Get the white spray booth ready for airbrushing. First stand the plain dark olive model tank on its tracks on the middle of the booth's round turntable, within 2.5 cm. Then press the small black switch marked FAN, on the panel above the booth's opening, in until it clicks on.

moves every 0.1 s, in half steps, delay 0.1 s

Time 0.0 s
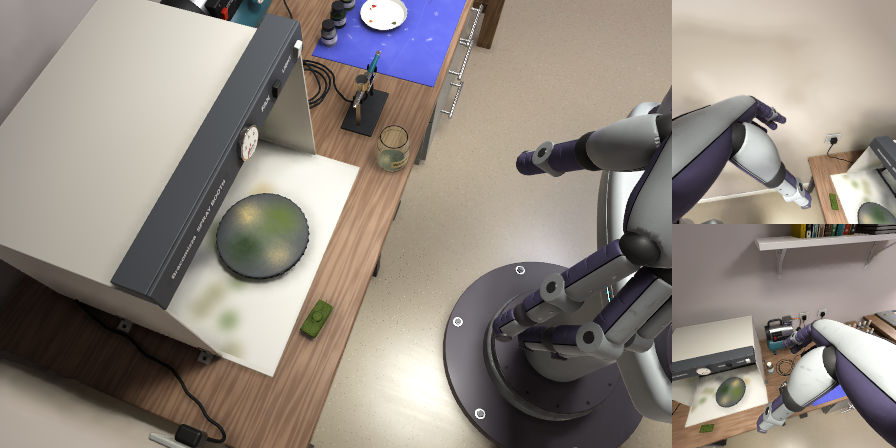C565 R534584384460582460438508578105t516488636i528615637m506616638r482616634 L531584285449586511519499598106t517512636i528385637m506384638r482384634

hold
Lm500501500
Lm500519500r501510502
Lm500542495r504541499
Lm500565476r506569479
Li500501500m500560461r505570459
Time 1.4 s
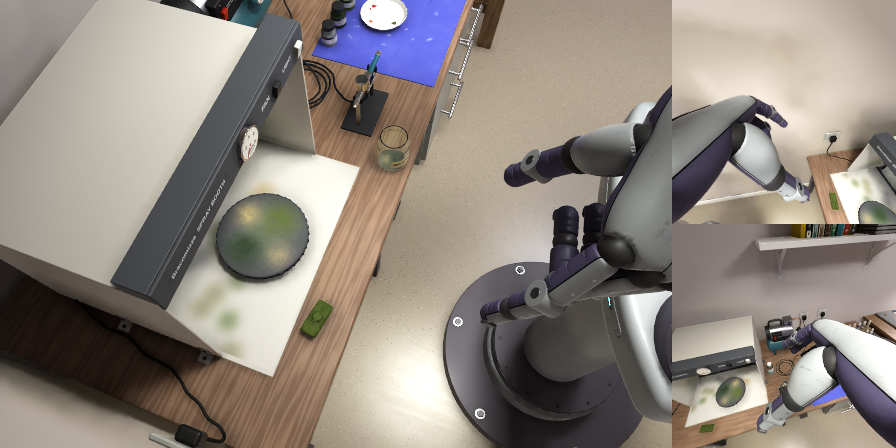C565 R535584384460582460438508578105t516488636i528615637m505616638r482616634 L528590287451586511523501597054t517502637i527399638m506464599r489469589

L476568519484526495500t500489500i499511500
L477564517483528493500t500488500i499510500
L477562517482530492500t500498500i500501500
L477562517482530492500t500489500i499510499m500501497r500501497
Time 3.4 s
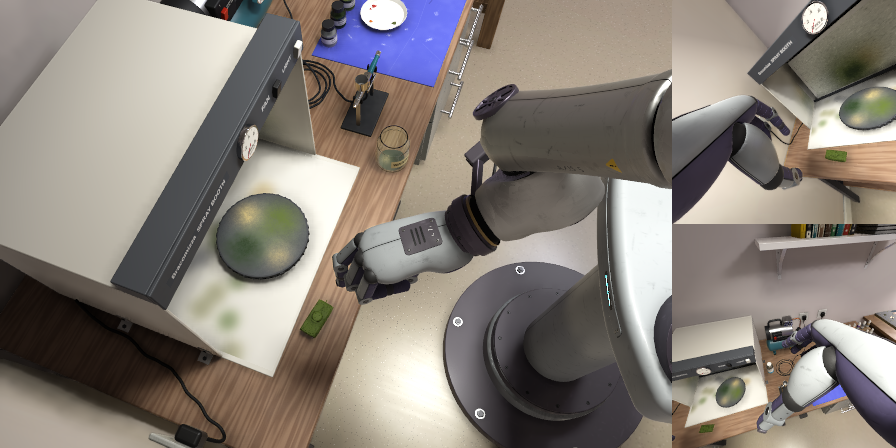C565 R534584384460582460438508578105t516488636i528615637m506616638r482616634 L505658303476596484596526512030t517485637i526413638m506464599r489469588

L475562513483530493500
L474562511483528493500
L474562511481528494500
L476560510481530494500
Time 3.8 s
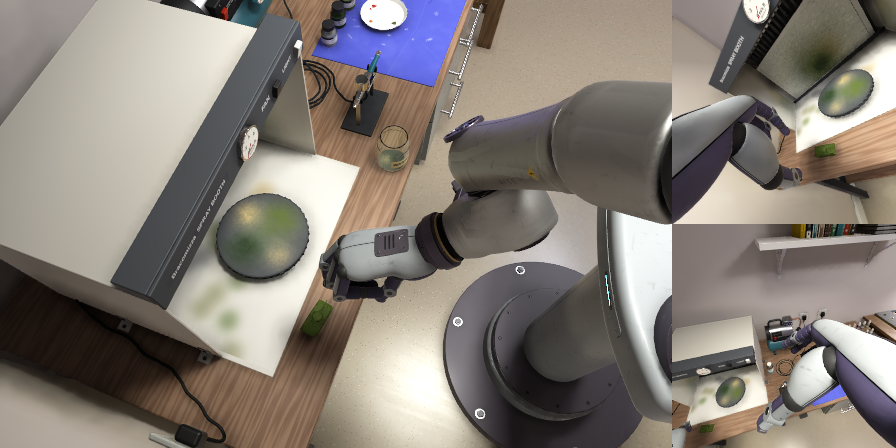C565 R534584384460582460438508578105t516488636i528615637m505616638r482616634 L499673305477594474597519484030t517485637i526413638m506464599r489469588

L473564510483528493500
L470570507486526494500
L470570507488520495500
L471564504494512497500
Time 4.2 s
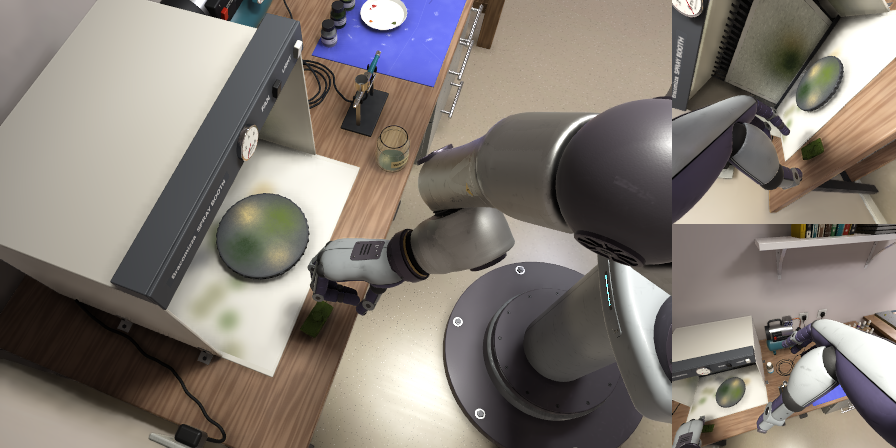C565 R534584384460582460438508578105t516488636i528615637m505616638r482616634 L492688307476592468593512464030t517485637i526413638m505464599r489469588

L474554502
L480542501
L487524500
L494510501
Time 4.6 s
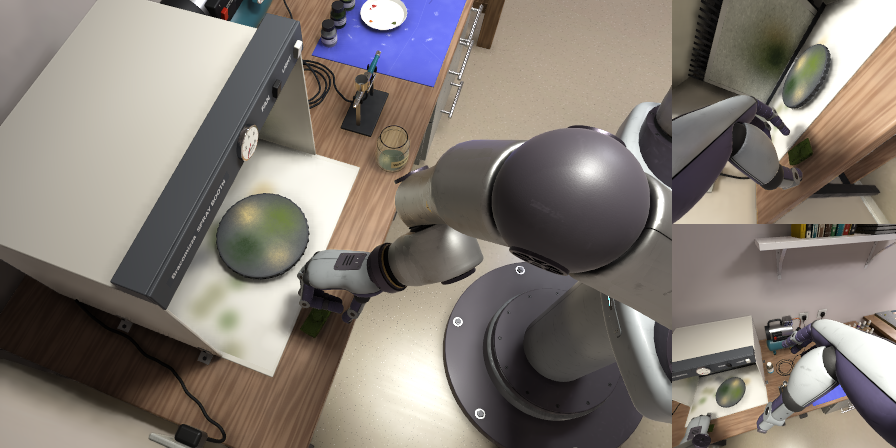C565 R534584384460582460438508578105t516488636i528615637m506616638r482616634 L488697307476591467592511462030t517485637i526413638m506464599r489469588

hold
hold
L499500498i500501500
L493506495t500496500i500505500
L486512491500502500500
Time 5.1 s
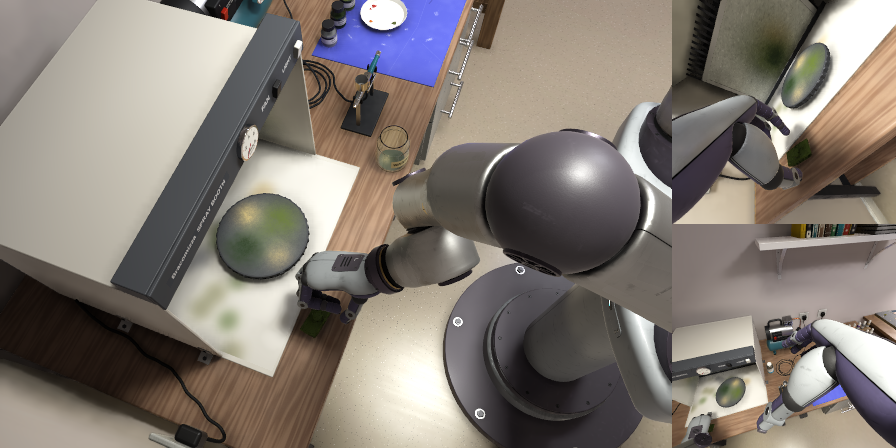C565 R534584384460582460438508578105t516488636i528615637m505616638r482616634 L487697307476591468592511462030t517485637i526413638m506464599r489469588

L484518491500504500500t500496500i500505500
L486522491t500496500i500505500
L491522496t500496500
L495520498t500493500i500505500
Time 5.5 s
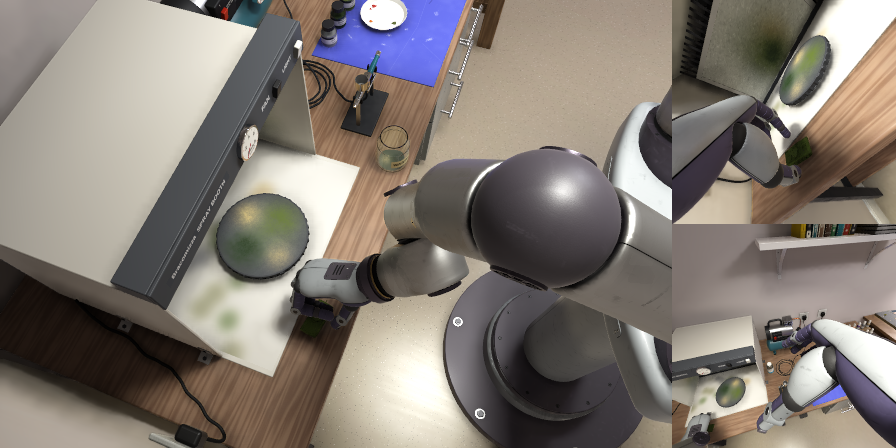C565 R534584384460582460438508578105t516488636i528615637m506616638r482616634 L484702305475592468591511461021t517480637i525420638m505464599r489469588

L498514501t499489500i499509500
L500506500t500488500i499513500
Lt500488500i499511500
L502502499t501497499i500503499m500500499
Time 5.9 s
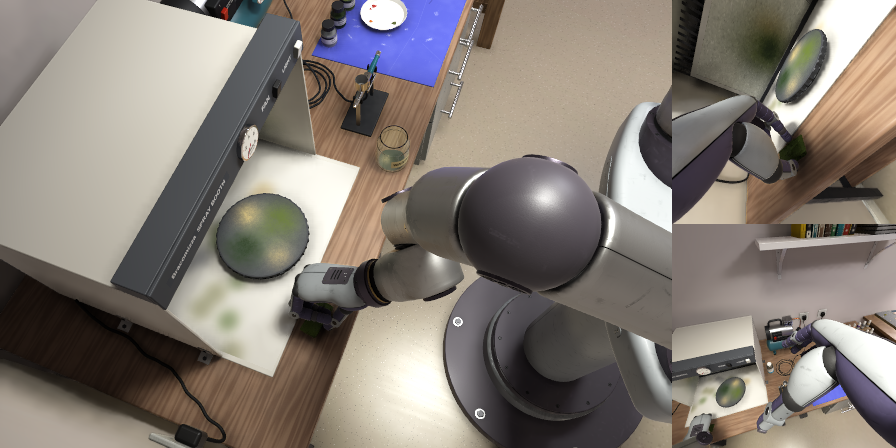C565 R534584384460582460438508578105t516488636i528615637m506616638r482616634 L484704305475591468591511461007t516470637i524429639m506464599r489469588

Lt501494498i500506497m500501496r500501497
L500502500t501491496i499511495m500502495r500502495
Lt501491497m500502495
L500498500t501489497i499511497m500502495r500501495
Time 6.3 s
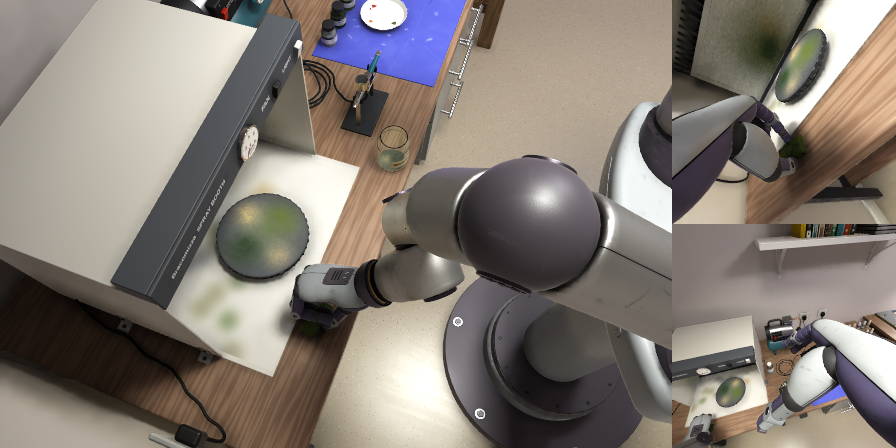C565 R534584384460582460438508578105t516488636i528615637m506616638r482616634 L484704305475591468591511461004t516469637i524431638m506465595r489471585

L500492500t502489498m500502495r500501495
L500484500m500502495r500501495
L500472500t503489498m500501495r500501495
L498464501m500501495r500501495
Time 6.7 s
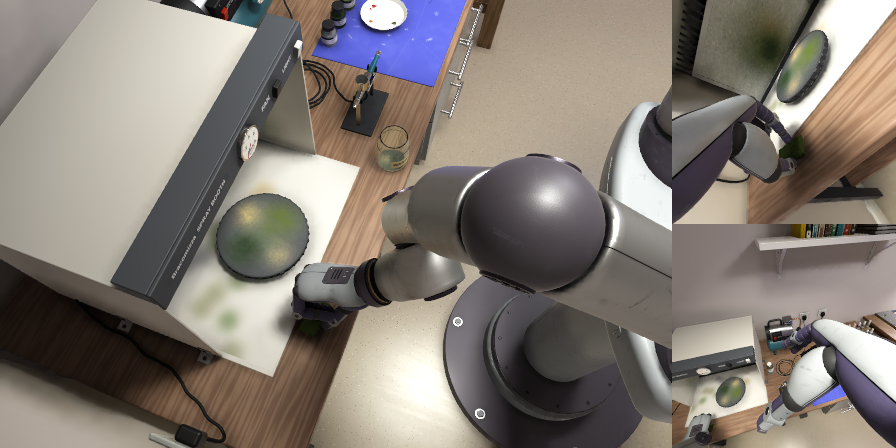C565 R534584384460582460438508578105t516488636i528615637m506616638r482616634 L484703305475592468591511461003t515469637i524431638m506467589r489472579

L500468500m500501495r500501495
L500476500m500501495r500500495
L500488500
L500496500m500500496r500499497
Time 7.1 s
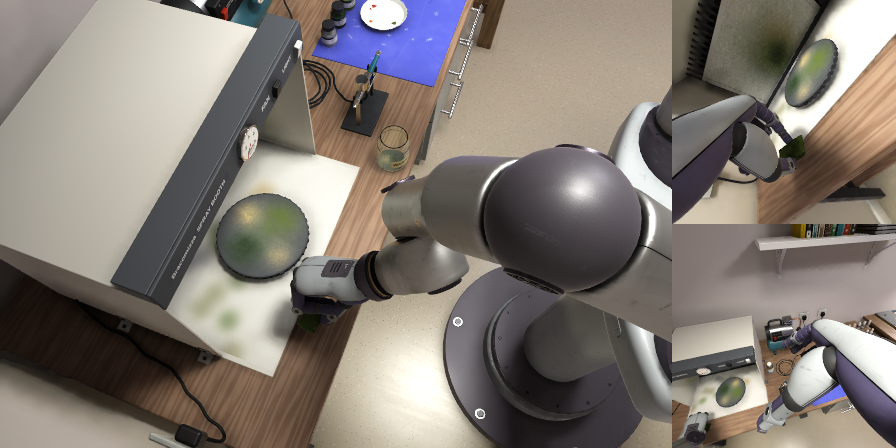C565 R534584384460582460438508578105t516488636i528615637m506616638r482616634 L484696305475591468591511461002t516469637i524431638m506469583r489473573

hold
hold
L489490517498508501500
L476480536498518501500
L470476546500528500500
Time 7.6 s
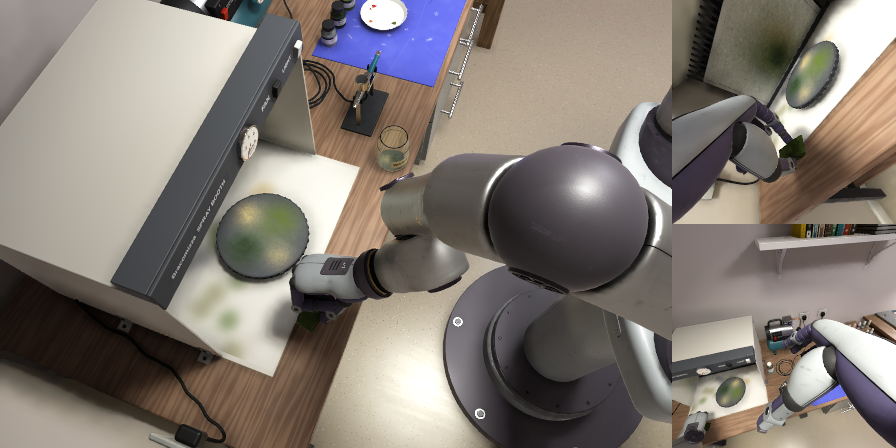C565 R534584384460582460438508578105t516488636i528615637m506616638r482616634 L483695307474591468590511459002t516469637i524431638m505469579r489472571

L469480548502534499500
L468484551500536500500
L466488552500538500500
L466492552502538499500
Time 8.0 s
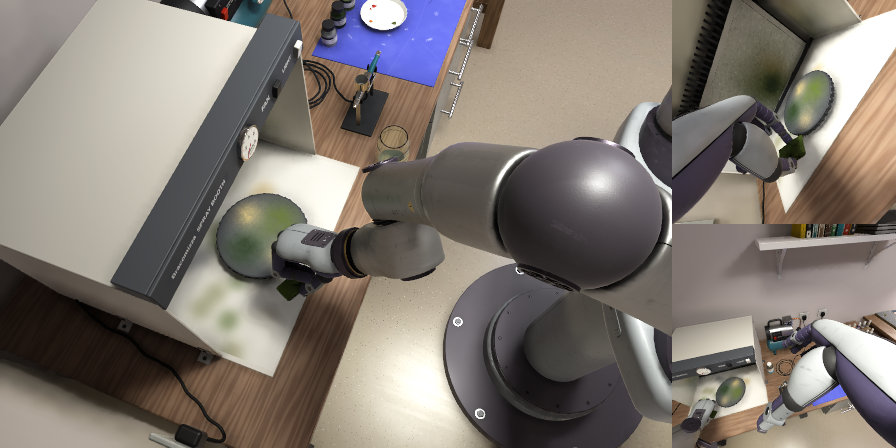C565 R534584384460582460438508578105t516488636i528615637m505616638r482616634 L476690318468591475578511439002t516469637i524431638m505469579r489472571

L467496549502536499500
L466500550501538502500
L464504551501538502500
L466510550502536499500
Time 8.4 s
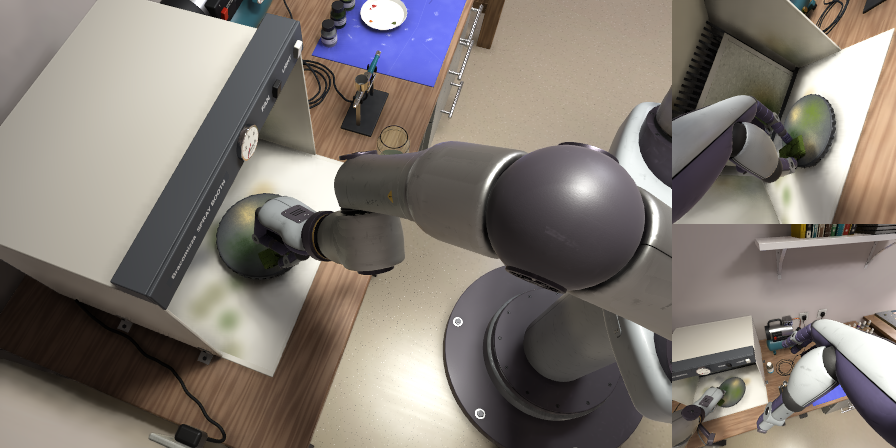C565 R534584384460582460438508578105t516488636i528615637m506616638r482616634 L468689329462591485558511419002t516469637i524431638m506469579r489472571

L469518548502532499500
L474526541502522499500
L482534530
L491530516501502502500
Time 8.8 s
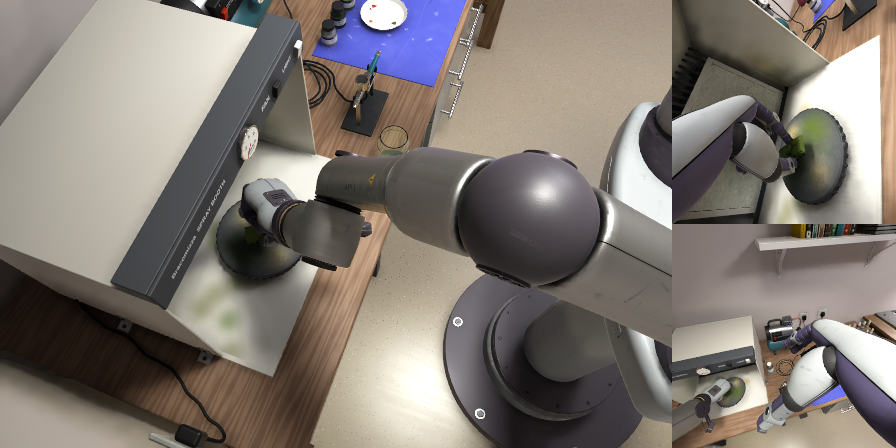C565 R534584384460582460438508578105t516488636i528615637m505616638r482616634 L462693340460592494538511408002t516469637i524431638m506469579r489472571

L498524508
L499512503
hold
hold
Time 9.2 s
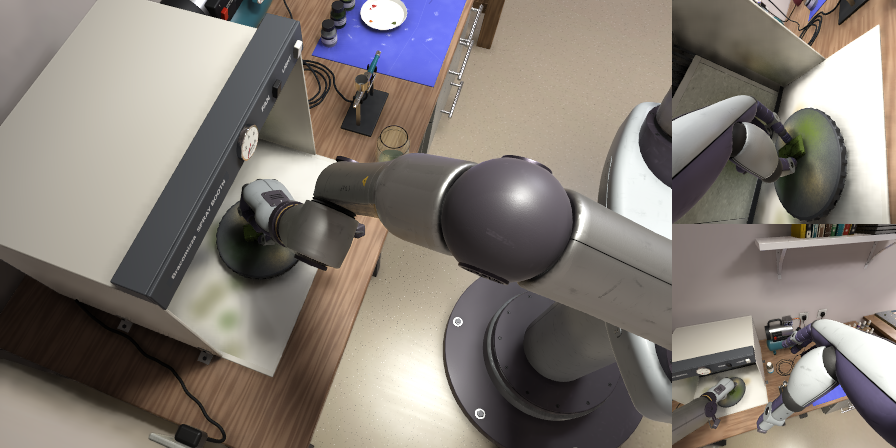C565 R534584384460582460438508578105t516488636i528615637m506616638r482616634 L460698342459591495537511408002t516469637i524431638m506469579r489472571

L500502500t503492498i499508497m500500499
L500500500t501497499i500503499
Lt500501500i500499500m500500501
Lt500501500i500499500m500500501
L500498500t500502500i500498500
L502494499t500502500i500498500
L505480497501500502500t500505500i500494500m500500503r500500503
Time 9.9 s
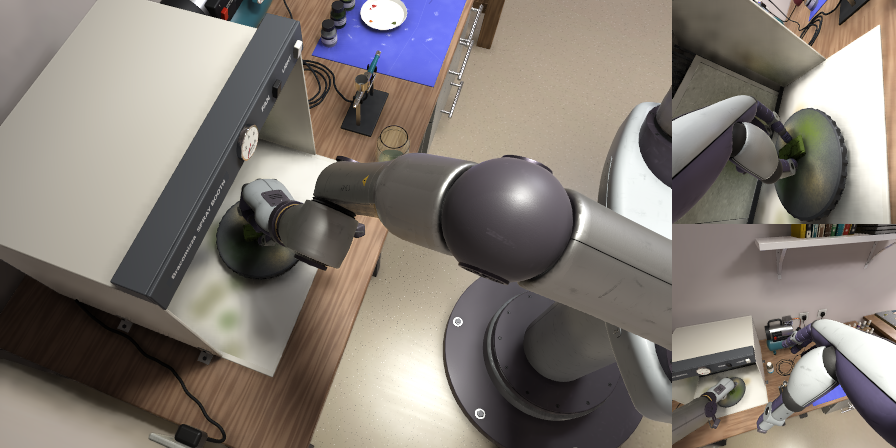C565 R534584384460582460438508578105t516488636i528615637m505616638r482616634 L460697342460591495537511408006t515471637i524428638m506469580r489472571

L512464496505500504500t501510500i501489500m500498510r500499509
L524450494515496510500t501514500i501485500m500498510r500499512
L537442489523494517500t501517500i502483500m500497510r500499512
L550448487526492520500t501518500i502482500m500497510r500498509
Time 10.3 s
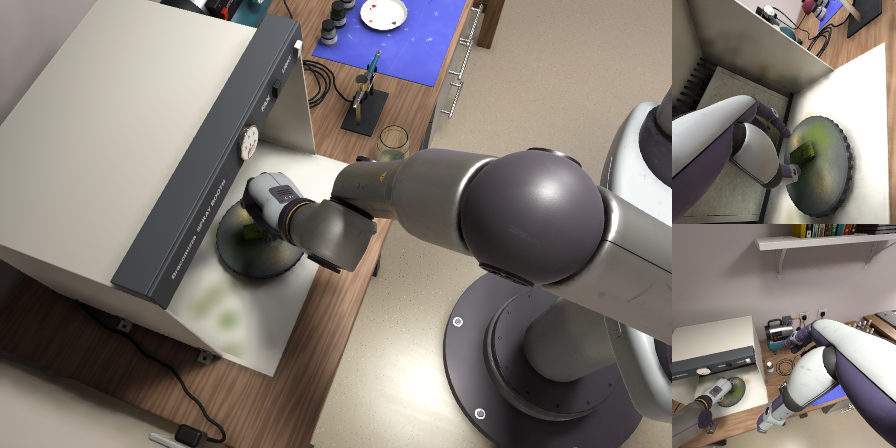C565 R534584384460582460438508578105t516488636i528615637m505616638r482616634 L464689341454589501538520410024t516482637i525416638m506467589r489471580

L558456485527492522500t500519500i501482500
L560464486528492523500t500518500i501483500m500498505r500499503
L563466487530492522500t500516498i501485499m500499502
L563464491530492522500i501490499
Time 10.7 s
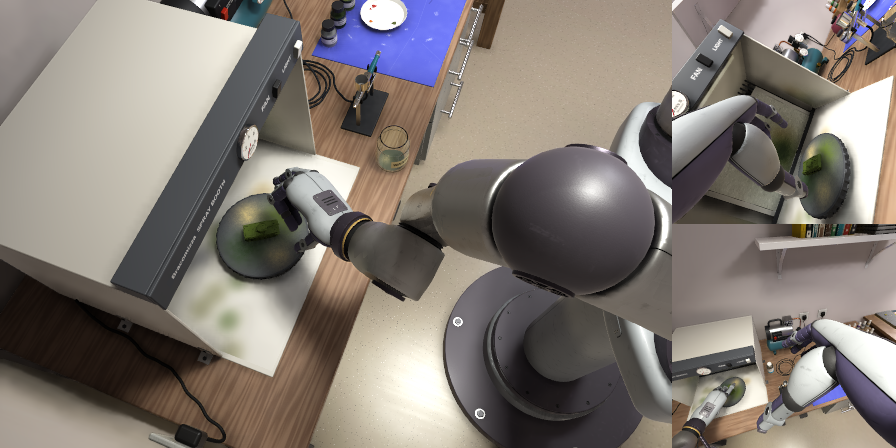C565 R534584384460582460438508578105t516488636i528615637m506616638r482616634 L476679339440578515538544419060t516506637i528393638m506464597r489470587

L559458496528490523500t500505499
L548454506528490523500
L537450514528492523500
L522446520528492523500
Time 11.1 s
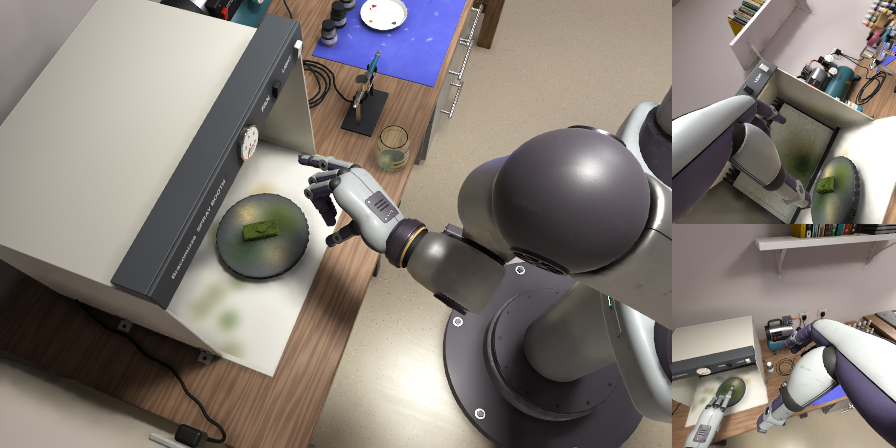C565 R534584384460582460438508578105t516488636i528615637m505616638r482616634 L487668339426563526533567433071t516513635i528386637m505464598r489470588

L510440522528490523500
L498442522527490522500
L489444517524492519500
L486454512515496515500
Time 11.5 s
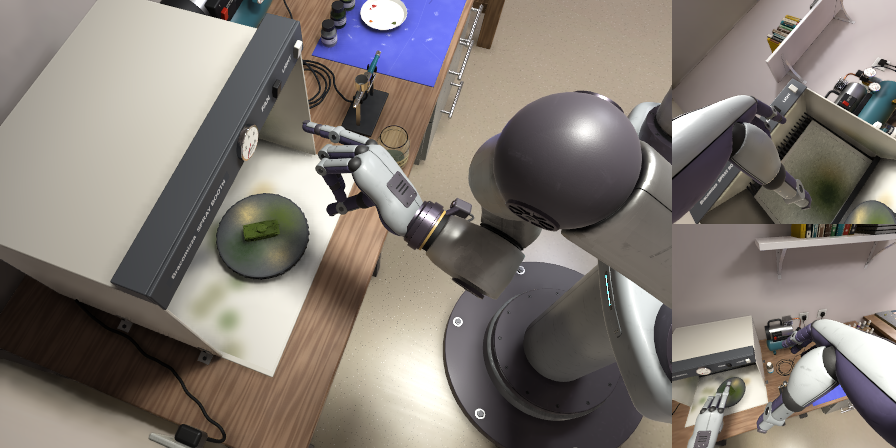C565 R534584384460582460438508578105t516488636i528615637m506616638r482616634 L488655343416544532525584451071t516513636i528386637m506464598r489470588

L489464508506498508500
L491480505
hold
hold
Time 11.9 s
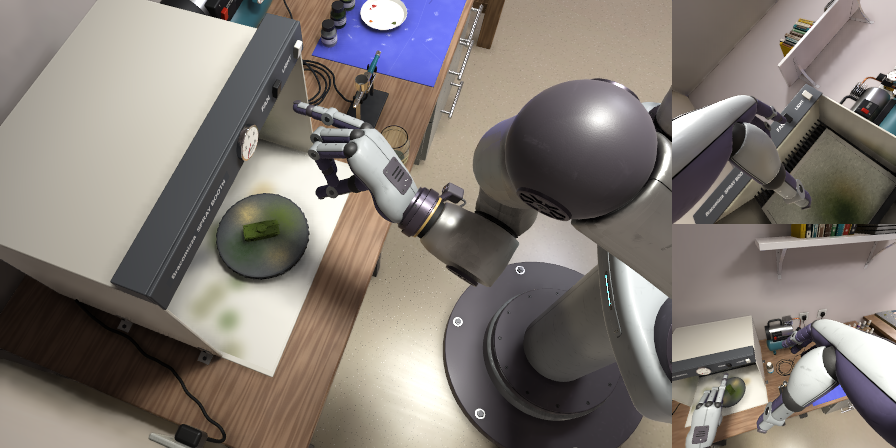C565 R534584384460582460438508578105t516488636i528615637m506616638r482616634 L486648345413538532521587456071t516513636i528386637m506464598r489470588

hold
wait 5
L498492508
L492484515
L486478521
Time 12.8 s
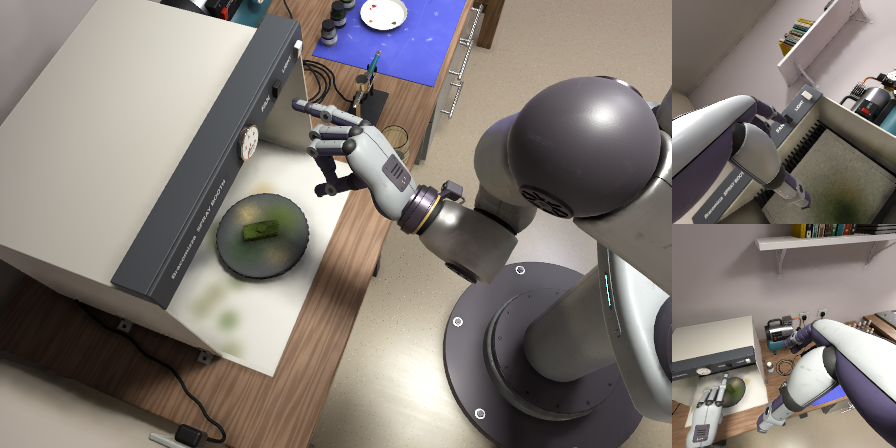C565 R534584384460582460438508578105t516488636i528615637m505616638r482616634 L485647346413538532521587455071t516513636i528386637m506464598r489470588

L482478521
L481486515
L481490508
L485492506
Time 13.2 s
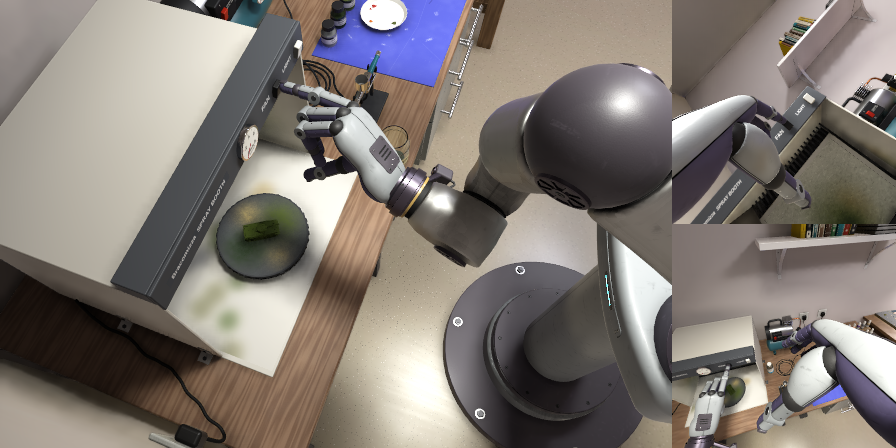C565 R535584384460582460438508578105t516488636i528615637m505616638r482616634 L482643350413538533521587455070t516513636i528387638m505464598r489470588

L482494505
L481496503i500496499
Li500495498
L497500499
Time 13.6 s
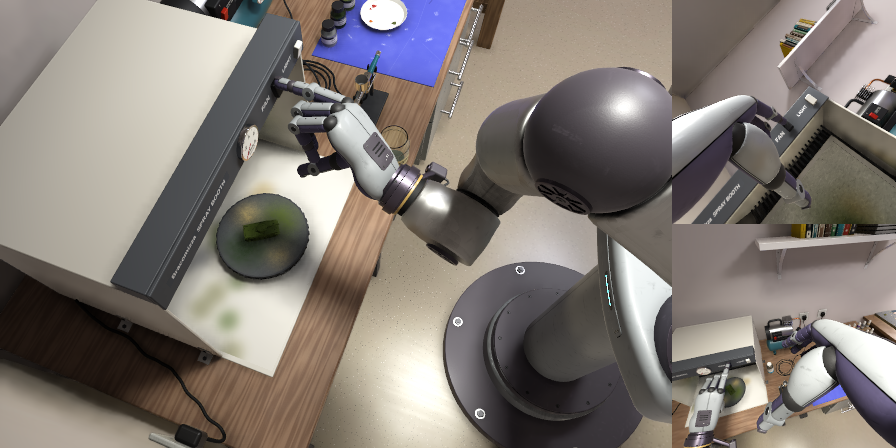C565 R535584384460582460438508578105t516488636i528615637m505616638r482616634 L480642351413537534520587456070t516513636i528388638m506464598r489470588

L507500496i500495498
L528502489499498494500
L550504480498498492500i500498499
L562508476495498487500i500501501
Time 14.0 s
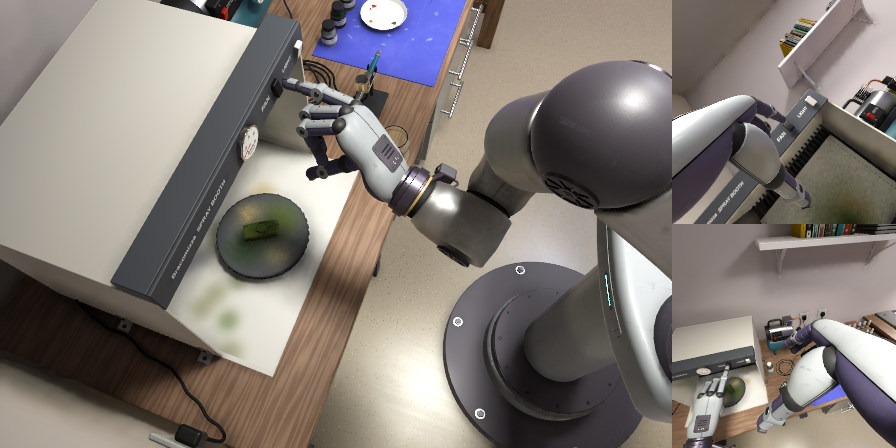C565 R534584384460582460438508578105t516488636i528615637m505616638r482616634 L485642349414539533522587455072t516513636i529384636m506464598r489470588

L563514478493500483500i500502501
L553514481494500485500
L540512486495500491500
L521506493497500495500
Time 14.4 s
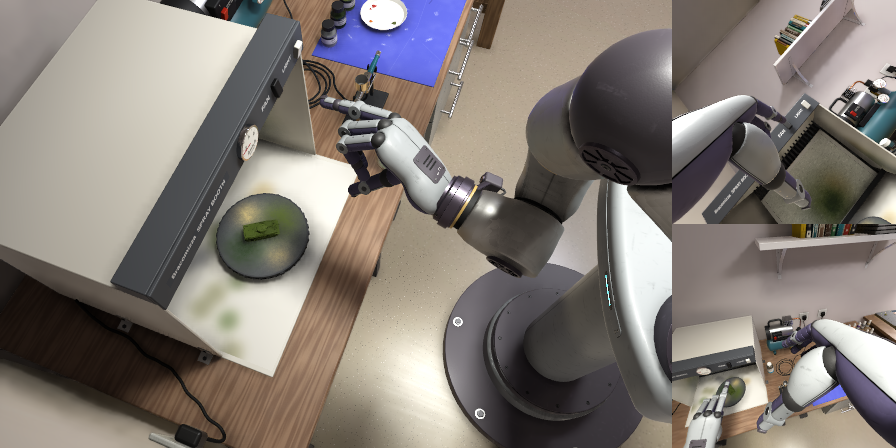C565 R534584384460582460438508578105t516488636i528615637m505616638r482616634 L497645344418549531531582452072t516513635i528385637m505464598r489470588

L505504497
hold
hold
hold
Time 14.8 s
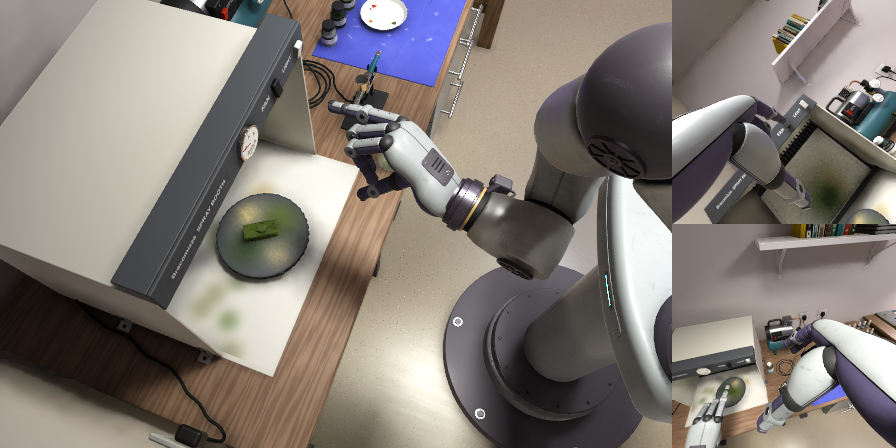C565 R534584384460582460438508578105t516488636i528615637m506616638r482616634 L499646343419550530532581451072t516513635i528385637m506464598r489470588

hold
hold
hold
hold
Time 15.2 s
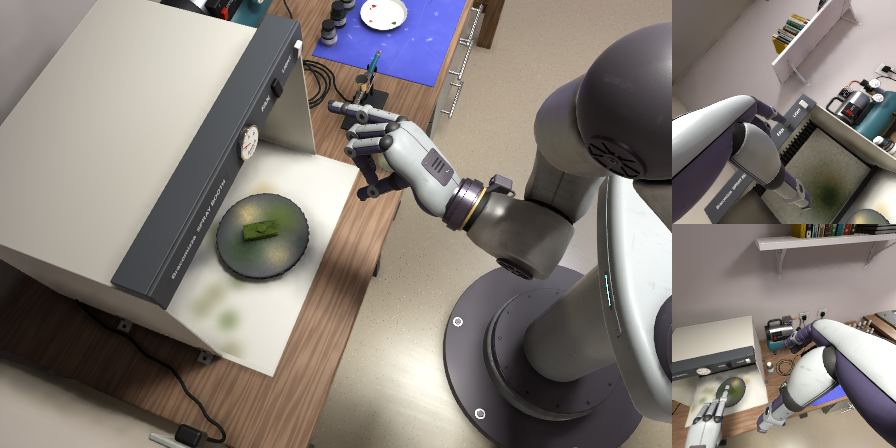C565 R534584384460582460438508578105t516488636i528615637m505616638r482616634 L499646343419550530532581451072t516513635i528385637m505464598r489470588

hold
hold
hold
hold
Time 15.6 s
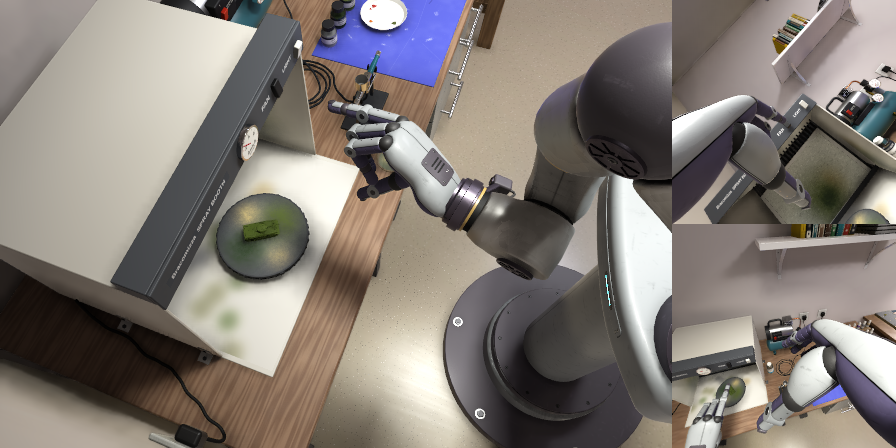C565 R534584384460582460438508578105t516488636i528615637m505616638r482616634 L499646343419550530532581451072t516513635i528385637m505464598r489470588

hold
hold
hold
hold
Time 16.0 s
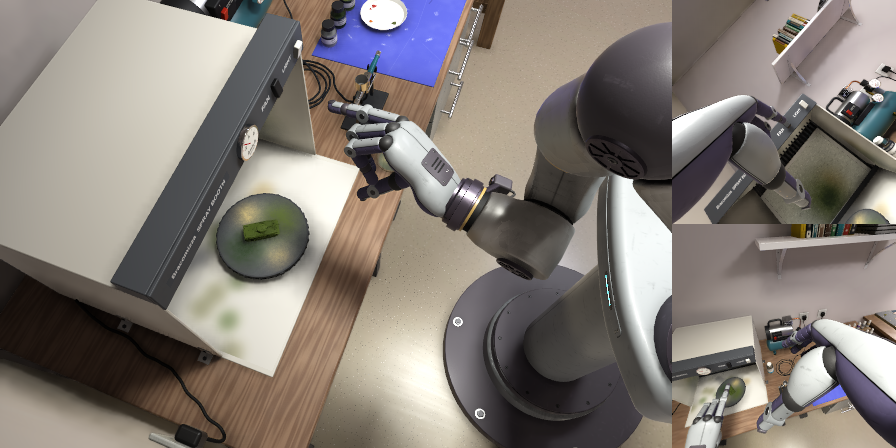C565 R534584384460582460438508578105t516488636i528615637m505616638r482616634 L499646343419550530532581451072t516513635i528385637m505464598r489470588

hold
hold
hold
hold
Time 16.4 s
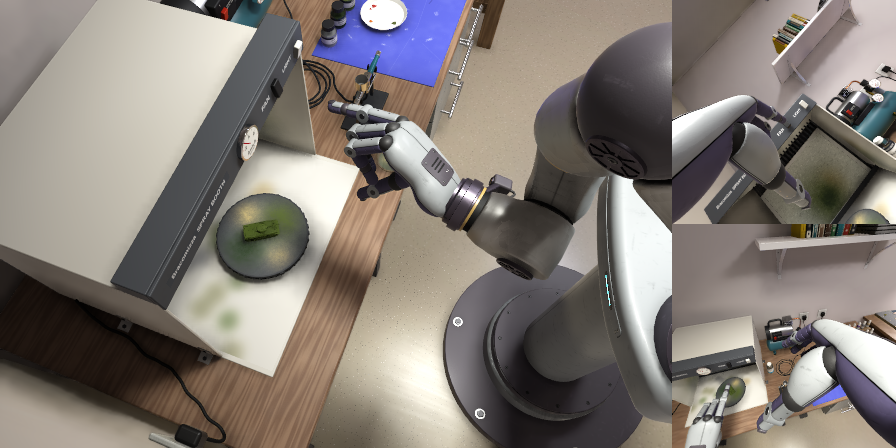C565 R534584384460582460438508578105t516488636i528615637m505616638r482616634 L499646343419550530532581451072t516513635i528385637m506464598r489470588

hold
hold
hold
hold
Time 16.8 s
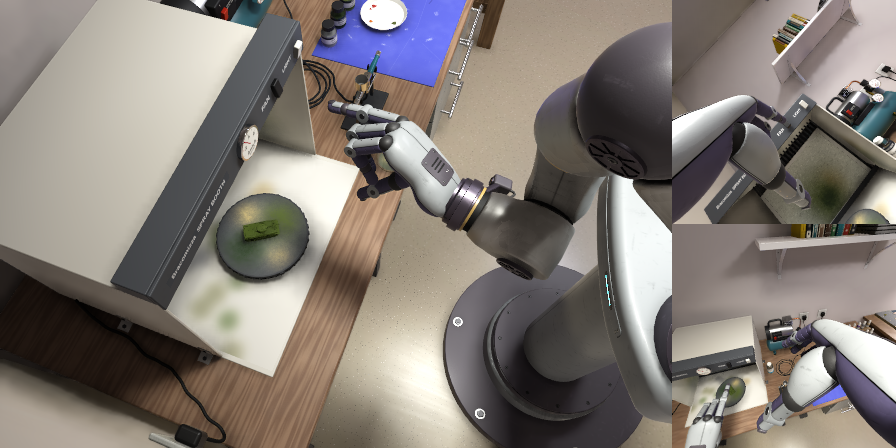C565 R534584384460582460438508578105t516488636i528615637m506616638r482616634 L499646343419550530532581451072t516513635i528385637m506464598r489470588

hold
hold
hold
hold
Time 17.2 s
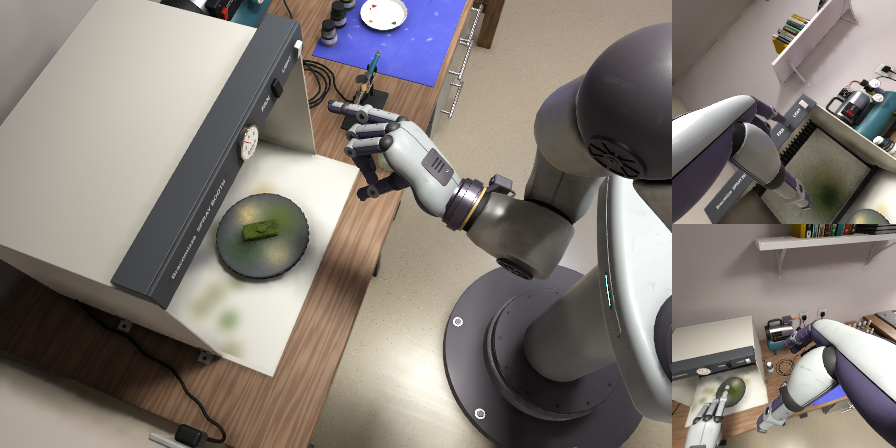C565 R534584384460582460438508578105t516488636i528615637m505616638r482616634 L499646343419550530532581451072t516513635i528385637m505464598r489470588

hold
hold
hold
hold
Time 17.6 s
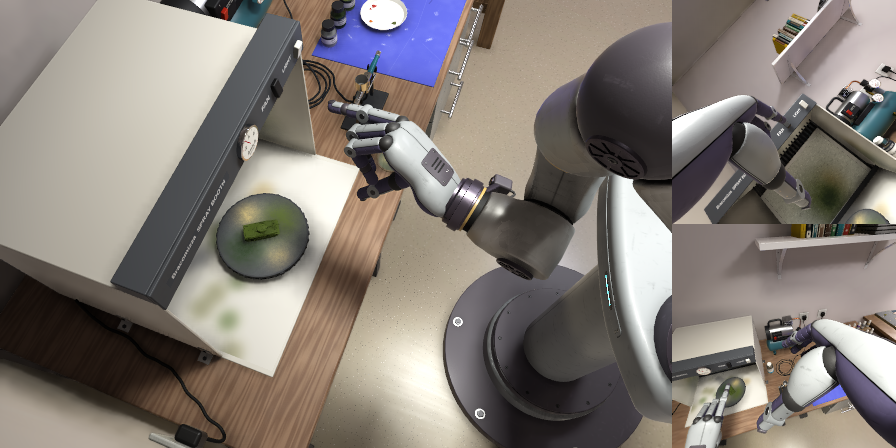C565 R534584384460582460438508578105t516488636i528615637m505616638r482616634 L499646343419550530532581451072t516513635i528385637m505464598r489470588

hold
hold
hold
hold
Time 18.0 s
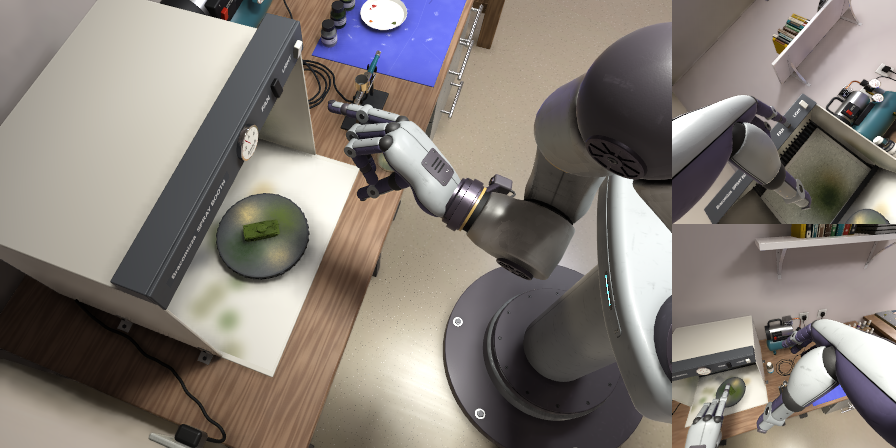C565 R534584384460582460438508578105t516488636i528615637m506616638r482616634 L499646343419550530532581451072t516513635i528385637m506464598r489470588

hold
hold
hold
hold
